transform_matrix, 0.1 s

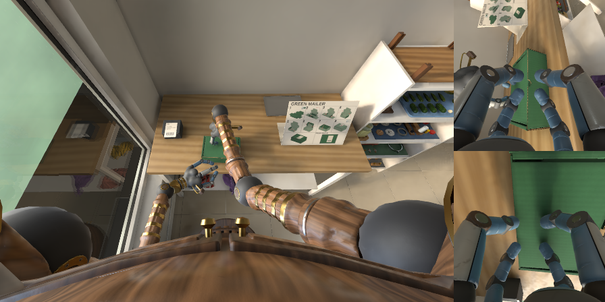R 692 26 947, 10 0 -99, -66 75 -7, 56, tips 0 -37 179, 38 0 179, 1 39 179, -37 0 179. L 477 71 969, 53 -79 -31, -83 -42 -37, 34, tips 0 26 179, 26 0 178, 0 -27 179, -27 0 179. Base. Head -1 62. Camera 95 1 1896, 47 -1 -88, -2 -100 0
right matrix: -0.741 -0.663 0.105 0.692 -0.666 0.746 0.003 0.026 -0.080 -0.067 -0.994 0.947; gripper: 0.056; thumb: 0.000 -0.037 0.179; index: 0.038 0.000 0.179; middle: 0.001 0.039 0.179; ring: -0.037 0.000 0.179
left matrix: -0.166 -0.830 0.533 0.477 -0.455 -0.415 -0.788 0.071 0.875 -0.373 -0.308 0.969; gripper: 0.034; thumb: 0.000 0.026 0.179; index: 0.026 0.000 0.178; middle: 0.000 -0.027 0.179; ring: -0.027 0.000 0.179
base: 0.000 0.000 0.000
head: -0.016 1.081

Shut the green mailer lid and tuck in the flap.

right matrix: -0.742 -0.659 0.123 0.693 -0.664 0.748 -0.001 0.024 -0.091 -0.082 -0.992 0.938; gripper: 0.054; thumb: 0.000 -0.035 0.179; index: 0.040 0.002 0.180; middle: -0.001 0.038 0.180; ring: -0.035 0.000 0.179
left matrix: -0.165 -0.830 0.533 0.478 -0.454 -0.415 -0.788 0.071 0.875 -0.372 -0.308 0.969; index: 0.026 0.000 0.179
head: -0.014 1.081
